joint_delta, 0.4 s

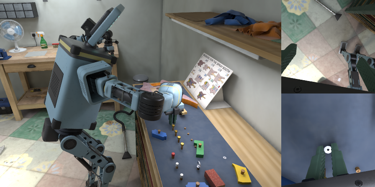R joints 118 80 -107 118 84 -78 -41, 396 -416 32, 1 -1 -100, 98 -18 1, 13. L joints 138 83 -98 121 -80 101 -142, 374 415 190, 1 0 -100, -2 -100 0, 110. Torso joints 433. Base. Camera -233 -1136 711, 45 77 -46, 86 -51 -2

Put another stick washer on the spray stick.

R575416502492560451566487 L502500502499502502500500 T499 B500500500
